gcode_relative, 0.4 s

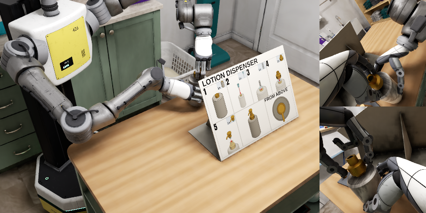R 651 178 70, 14 84 -53, 99 -16 0, 68, tips 12 10 134, 25 93 135, 7 94 136, -11 91 132. L 655 185 150, -1 1 -100, -55 83 2, 43, tips 14 -21 134, 25 -80 136, 7 -80 135, -11 -43 71. Base. Camera 1150 -859 906, -43 65 -63, 84 54 -2

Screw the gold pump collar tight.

T1 G91 G1 X0.0 Y0.0 Z0.0 A0.0 B0.0 C0.0 S53.1
T1 M100 (ring) 0.9 -0.2 0.6
T2 G91 G1 X-1.2 Y-1.0 Z-0.5 A-0.1 B0.1 C39.3 S42.7
